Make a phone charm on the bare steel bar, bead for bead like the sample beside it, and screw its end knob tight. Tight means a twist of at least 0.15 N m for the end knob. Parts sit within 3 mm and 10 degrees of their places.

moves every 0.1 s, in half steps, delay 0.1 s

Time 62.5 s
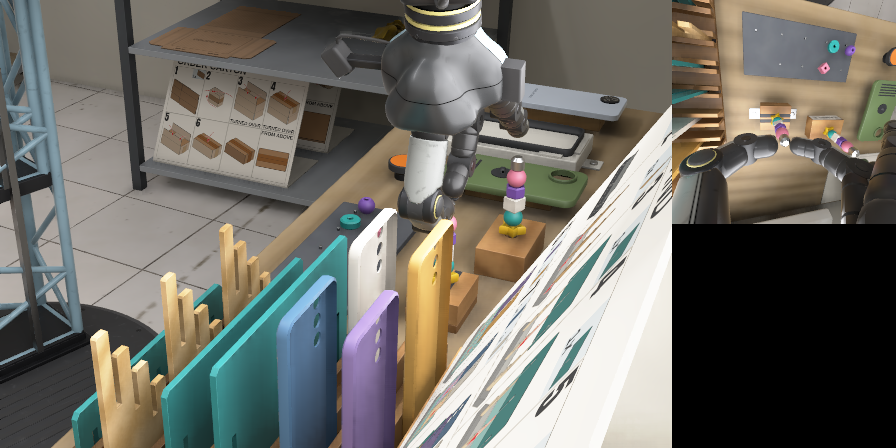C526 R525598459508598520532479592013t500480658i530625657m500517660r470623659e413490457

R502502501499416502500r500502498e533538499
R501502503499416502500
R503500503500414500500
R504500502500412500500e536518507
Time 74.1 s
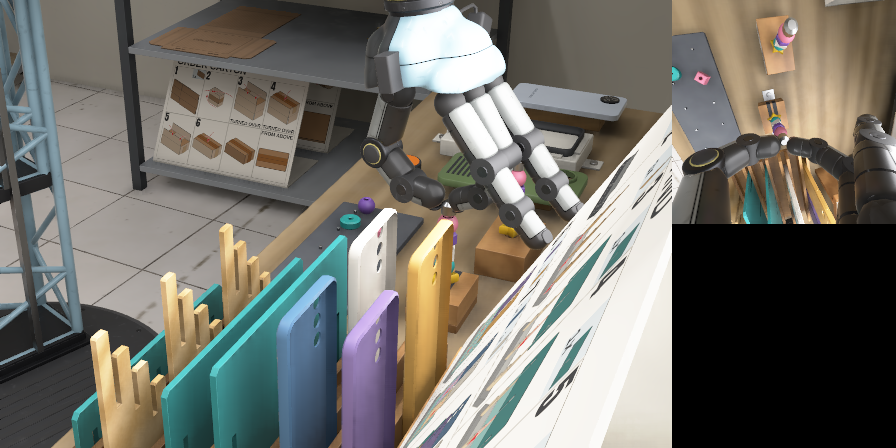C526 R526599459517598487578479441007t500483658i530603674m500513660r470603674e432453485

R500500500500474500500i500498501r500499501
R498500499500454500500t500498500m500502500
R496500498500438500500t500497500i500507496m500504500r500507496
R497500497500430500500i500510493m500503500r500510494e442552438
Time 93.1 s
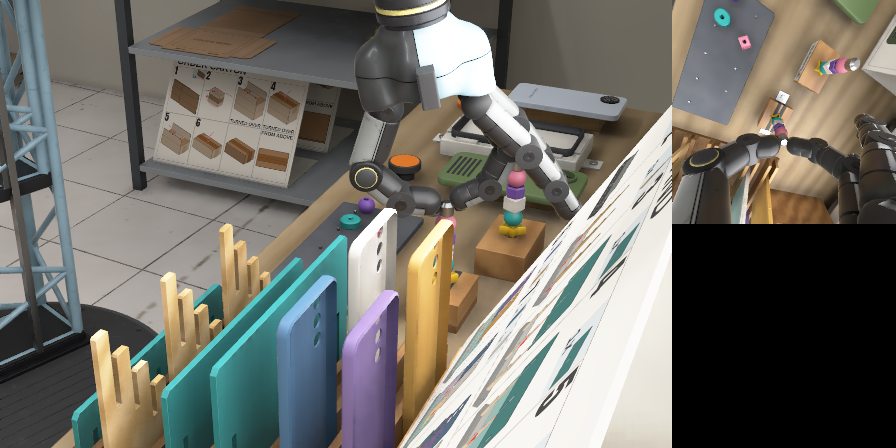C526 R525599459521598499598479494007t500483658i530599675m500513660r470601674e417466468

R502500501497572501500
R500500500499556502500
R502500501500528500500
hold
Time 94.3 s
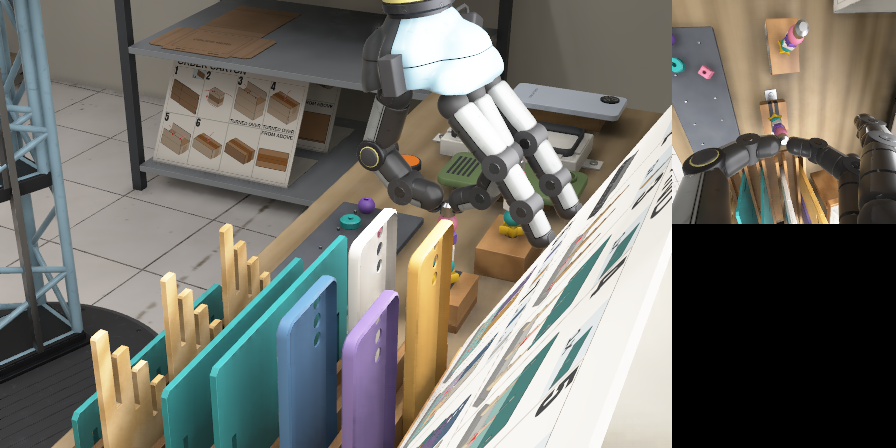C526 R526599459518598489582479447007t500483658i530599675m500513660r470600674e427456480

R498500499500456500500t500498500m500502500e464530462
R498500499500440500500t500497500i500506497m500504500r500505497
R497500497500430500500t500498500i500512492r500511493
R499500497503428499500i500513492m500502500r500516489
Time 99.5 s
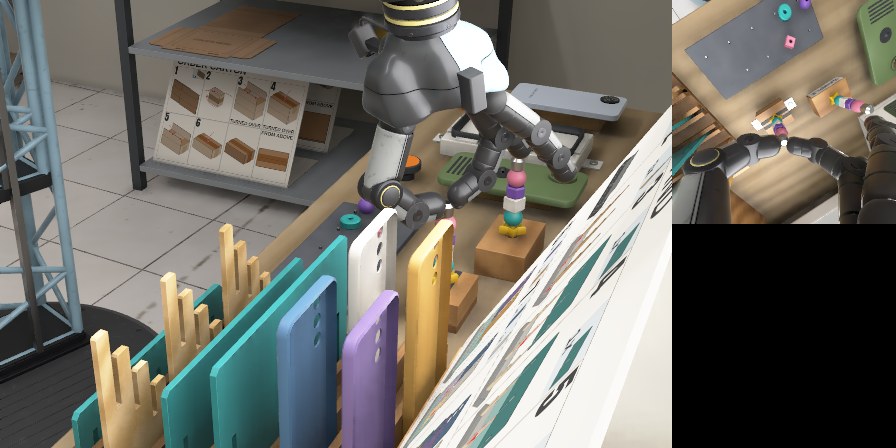C526 R525599459518598509587480546006t500484658i530609669m500513661r470609669e410480459

R499500502500572500500t500512493i500498501m500481488r500498501
R499500502500570500500i500497502m500480488r500497501
R499500502498570499500e543442547
R499500502497570501500t500513492i500497502m500479486r500498501
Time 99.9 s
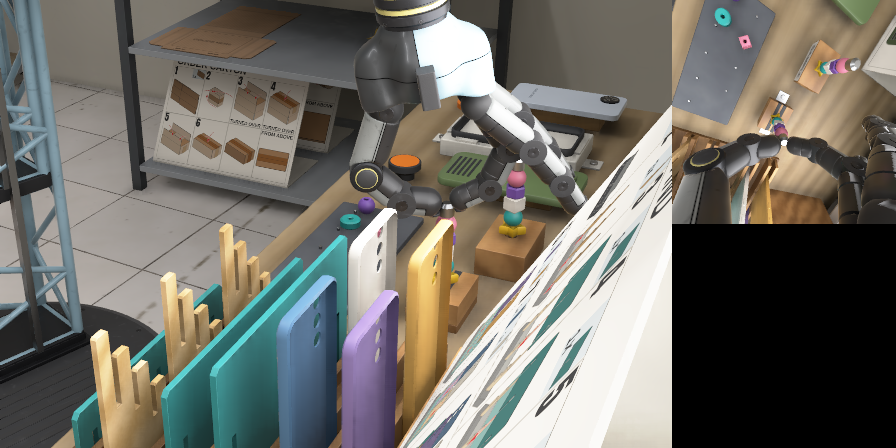C526 R525599459521598499598479495006t500484658i530606670m500513661r470606671e416467468

R500500500499570502500
R502500501500562500500t500514491i500498501m500478485r500498502
R502500501498536499500
Rt500515491i500498501m500476484r500497502
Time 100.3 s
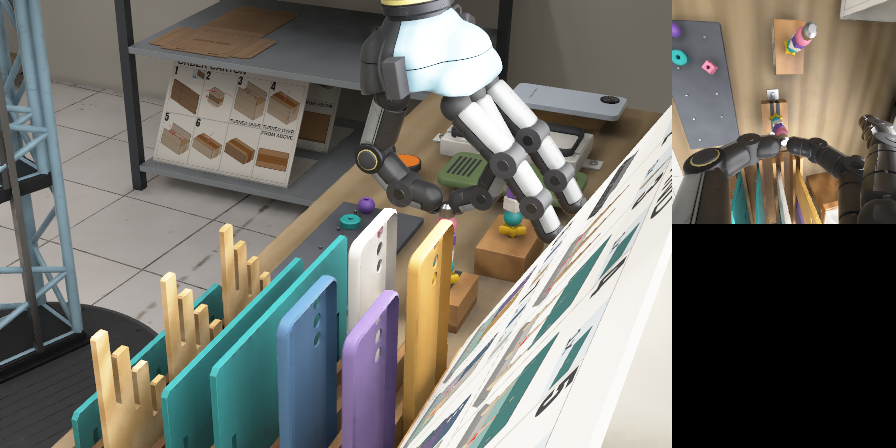C526 R526599459518598489583479448006t500484658i530603672m500513661r470604672e426457478

hold
Rt500515490i500497501m500475483r500497501
Rt500510494i500498501m500483490r500499500
R500500500500498500500t500503499i500501500m500496498r500501500
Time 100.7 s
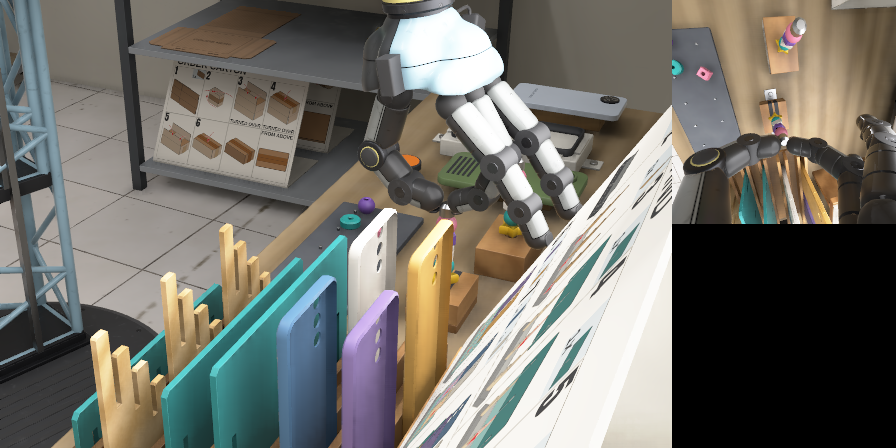C526 R526599459517598488580479444006t500484658i530600673m500513661r470600674e428456480

R500500500500496500500t500499500i500502499m500501500r500502499
R500500500500494500500
R500500500500494500500t500498500m500502500
R500500500500490500500
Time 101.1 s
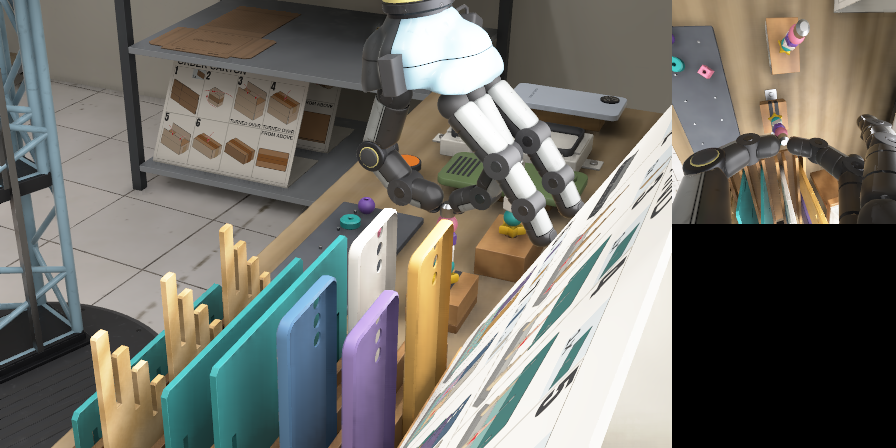C526 R526599459518598488582479447008t500483658i530602673m500514661r470602673e427456479

R500500500502480501500t500496500m500504500e477518477
R498500499502456501500t500498500i500508496r500508496
R497500497501436498500i500514492r500514491
R499500497501428498500i500516489m500500499r500516489e447552446
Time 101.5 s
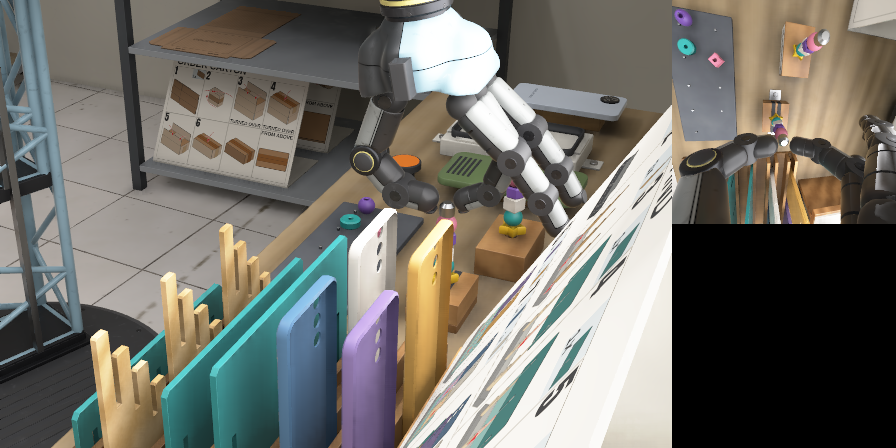C526 R525599459519598493593480469014t500480658i530607670m500517661r470607671e423460475

R501500498501428498500i500511491r500513490
R501502498502428501500i500505496r500509493e458566451
R500502500502428501500i500506495r500506495
R500500500501428498500i500505496
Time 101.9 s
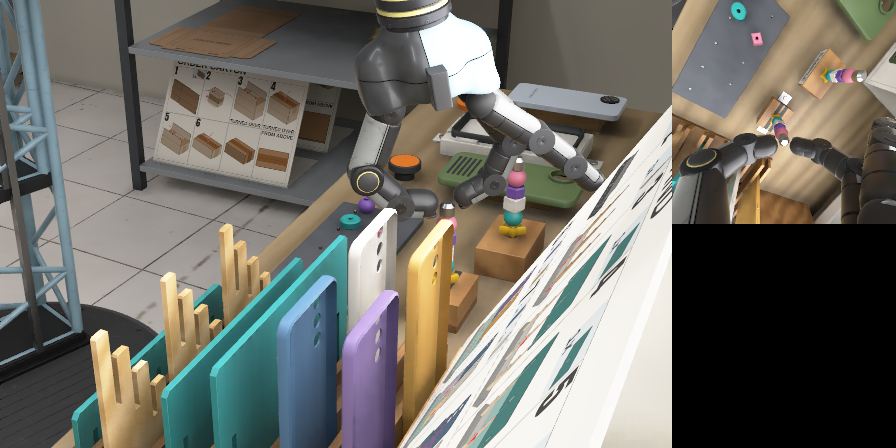C526 R525599459520598504596480521014t500480658i530618663m500517660r470622659e413472464

R501500498501428498500i500505496e481562468
R500500500500428500500i500505496
R501502498500426500500e501560478
R502502501502424501500
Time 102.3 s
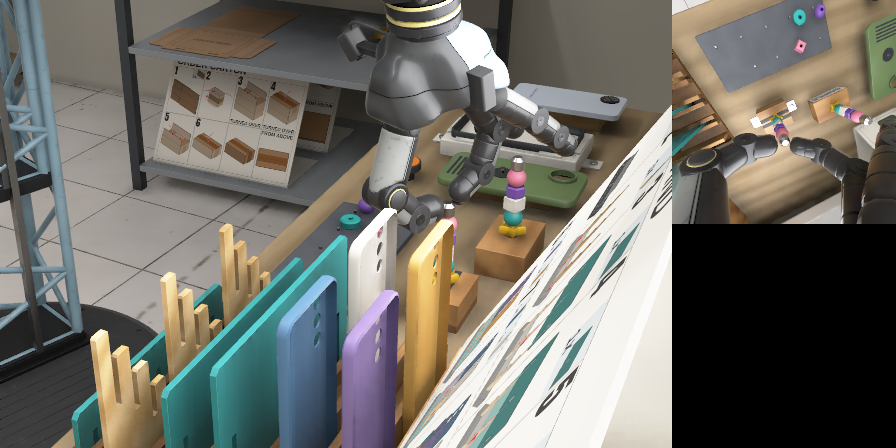C526 R525599459515598514570479568014t500480658i530623659m500517660r470624657e409485457

R503502499502422501500
R504500500500420500500i500501499e523544493
R502500501500420500500
R502502501500418500500
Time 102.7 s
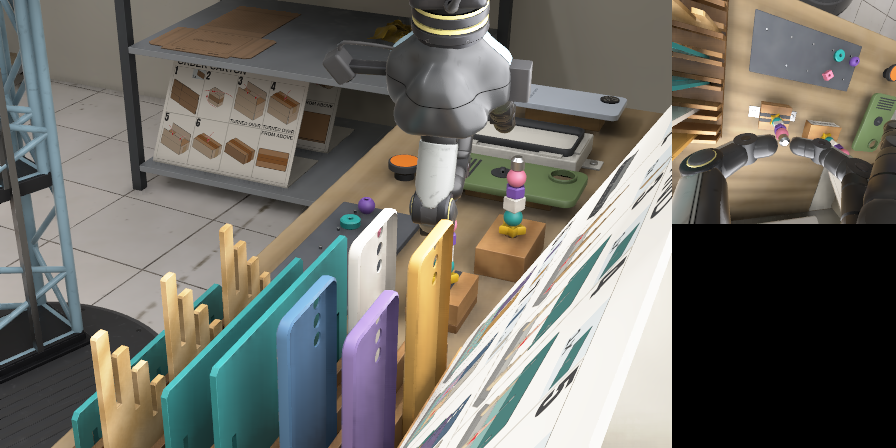C526 R525599459505598521520479596014t500480658i530624657m500517660r470624657e412496454

R504500502500416500500e536530503
R503500503499416502500
R501500503497416501500e536520507
R503500503498414499500
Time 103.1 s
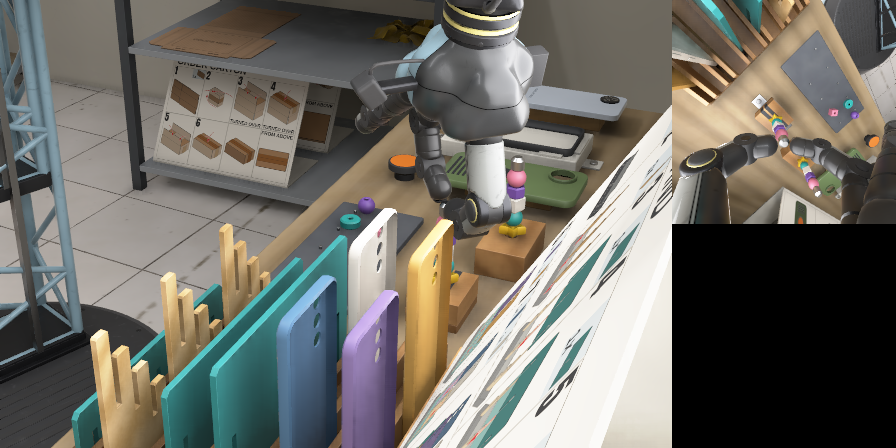C526 R525599459492598520460479589014t500480658i530625657m500517660r470624657e419502455

R501500503500410500500
R501500503500408500500e531506509
R501500503500408500500
R500500504498410499500e519500506
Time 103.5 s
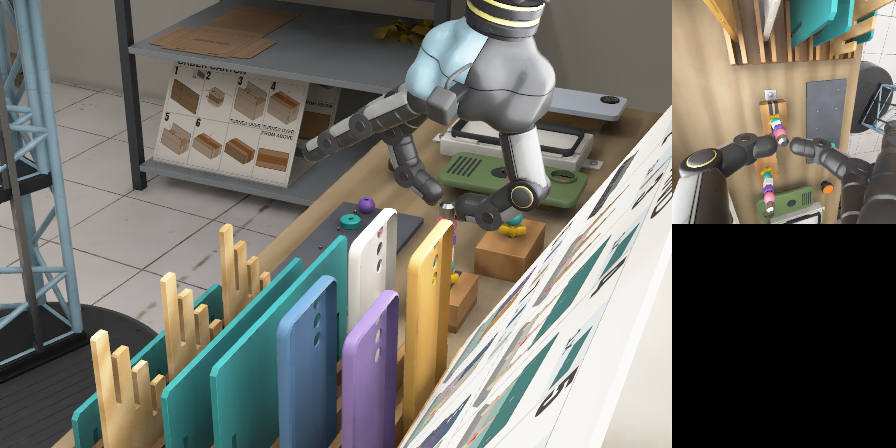C526 R525599459482598510413479544014t500480658i530625657m500517660r470624657e425505456

R501500503497438501500
R499500502497474501500
R500500500
hold
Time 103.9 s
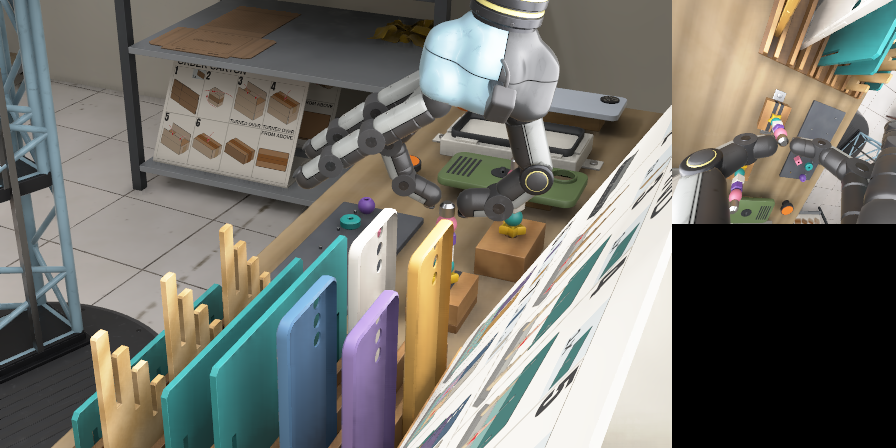C526 R525599460479598502403479510014t500480658i530625657m500517660r470624657e427505457

Rt500501500m500499500
R500500500500502500500t500505500m500496500
R500500500500504500500m500495500
R500500500500508500500t500505500m500495500
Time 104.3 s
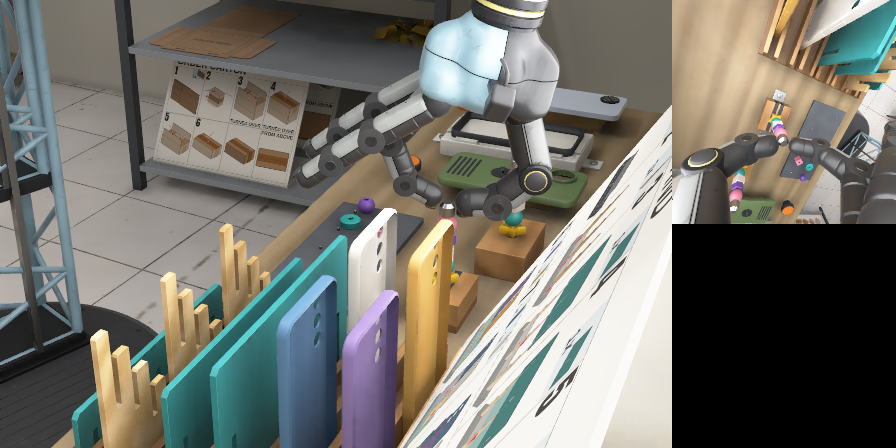C526 R525599460479598502403479511009t500482658i530625657m500515660r470624657e427504457

R500500500500514500500t500501500m500498500
R500500500500530500500t500504497i500497502m500491495r500498502
R501500498500550500500t500511492i500494505m500481488r500493506e491506496
R499500497500562500500t500517488i500493506m500473480
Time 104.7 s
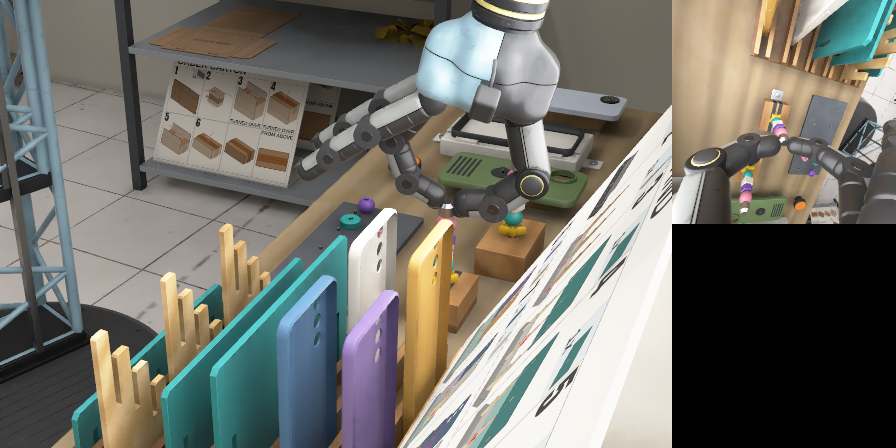C526 R525599460480598505406479527007t500484659i530623658m500514661r470623658e427504457

R499500497500564500500i500492506r500492506
R499500497500564500500t500518488i500492506m500471480r500492506e481498494
R496500498500564500500i500492506r500492506
R496500498500564500500i500492505r500492505e477498492
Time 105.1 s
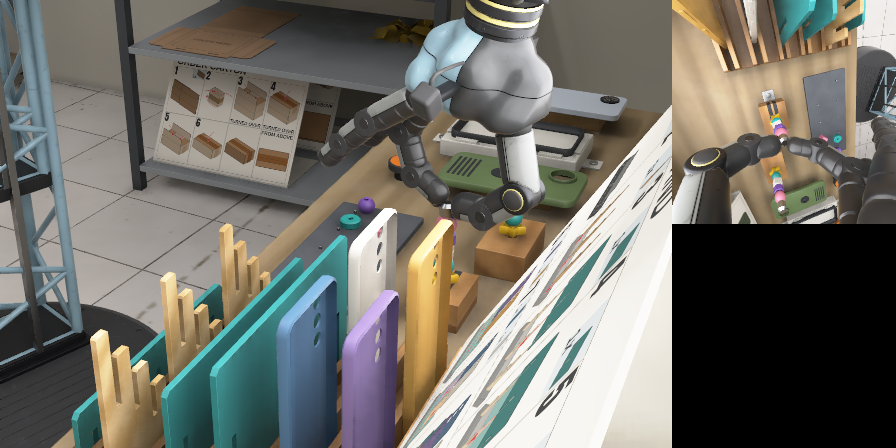C526 R526599459485598514429480568006t500484658i530614666m500514661r470613666e425504456

R498500499500562500500i500492505r500492505
R499500497502558501500i500492505m500471479r500492505
R498500499500550500500i500492505r500492505
R498500499500546500500i500492504r500494503e478492495
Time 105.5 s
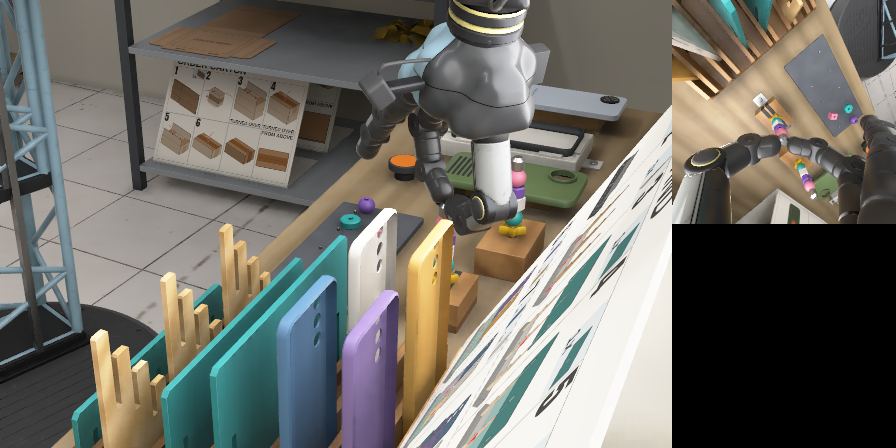C526 R526599459492598519465479591006t500484658i530604672m500514661r470604672e420503455

R498500499500546500500
R498502499500546500500
R498500499500546500500i500497501r500497501
R498500499500546500500e479488497
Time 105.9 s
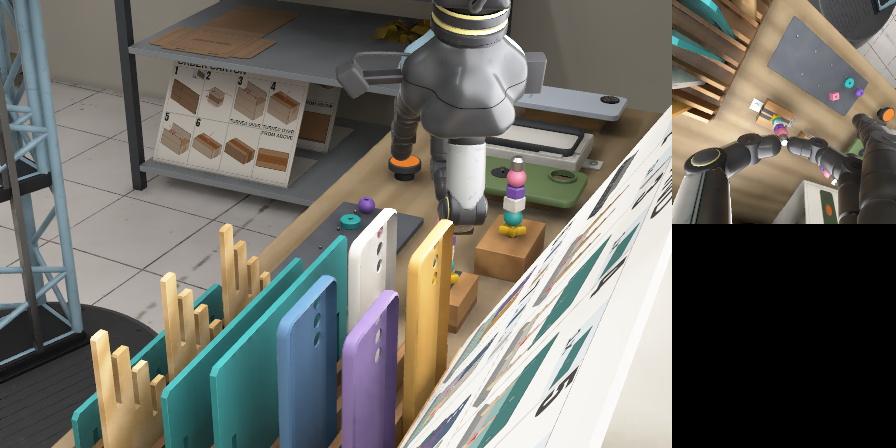C526 R526599459499598520498480598006t500484658i530597675m500514661r470598675e416500455

R498500499500544500500r500497501
R497500501500544500500
R497500501500546500500
R497500501500546500500
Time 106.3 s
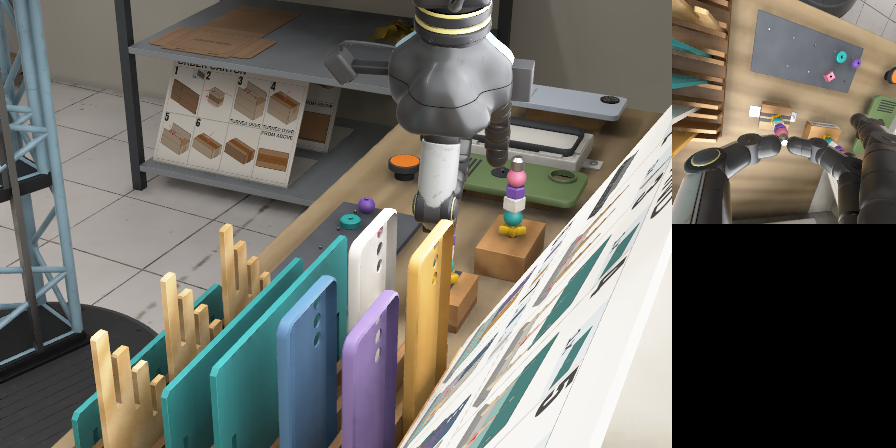C526 R525599459506598519530480593006t500484658i530595676m500514661r470595676e412496455

R499500502501546498500e484482502
R499500502501546498500
R497500501502546501500
R497500501500546500500
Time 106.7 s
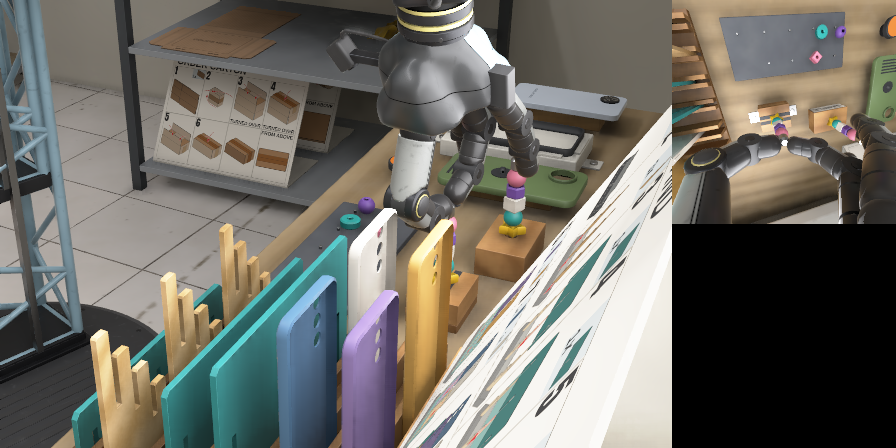C526 R525599459513598516559479578006t500484658i530595676m500514661r470595676e409491455

R499500502500546500500e496470509
R497500501500546500500
R499500502500546500500
R499500502500546500500
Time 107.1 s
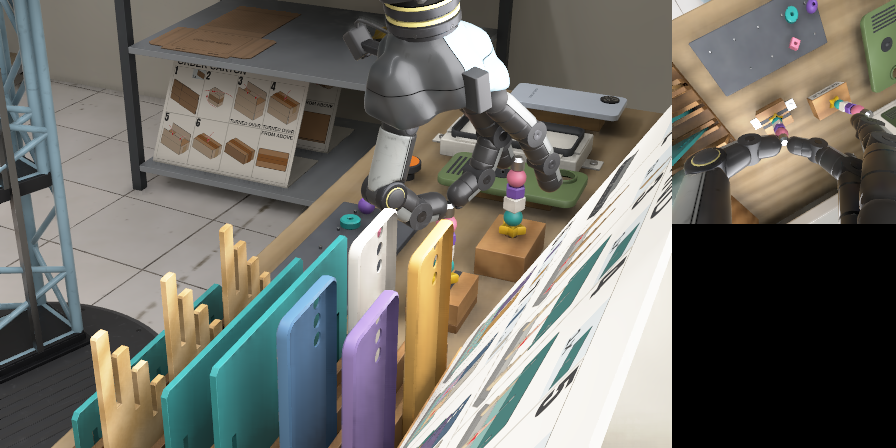C526 R525599459517598511582479553006t500484658i530595676m500514661r470595676e409484458

R499500502500544500500e508466517
R499500502500544500500
R499500502500546500500
R499500502500546500500
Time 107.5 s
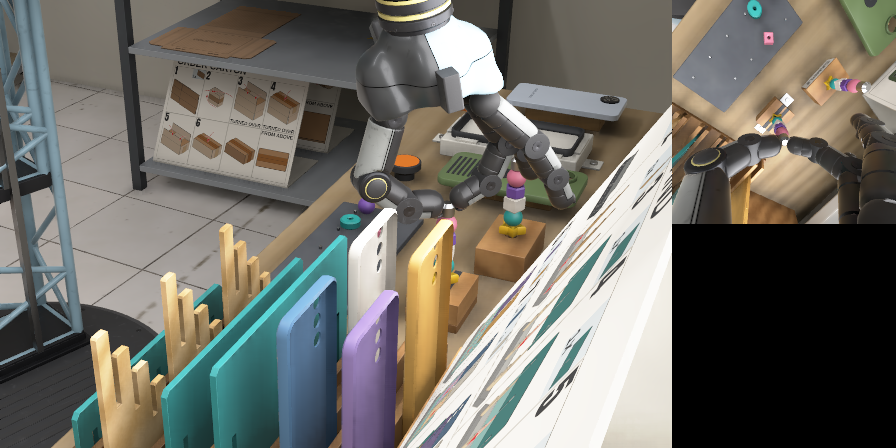C526 R525599459520598505595479523006t500484658i530595676m500514661r470595676e411476461

R500500500500546500500e520464524
R500500500500540500500t500517489m500471477
R500500500500532500500
R502500501500528500500
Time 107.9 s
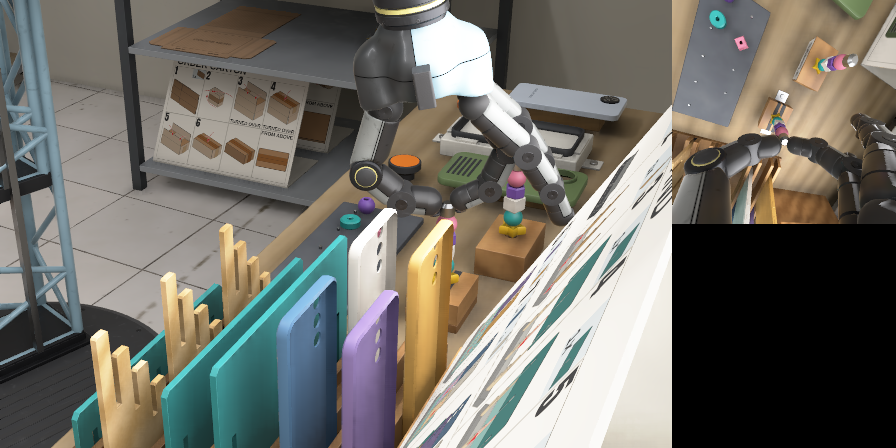C526 R525599459521598499598479493006t500484658i530595676m500514661r470595676e415468467

R501500503500528500500
R501500503500528500500
R501500503500526500500e517482516
R502500501498526499500
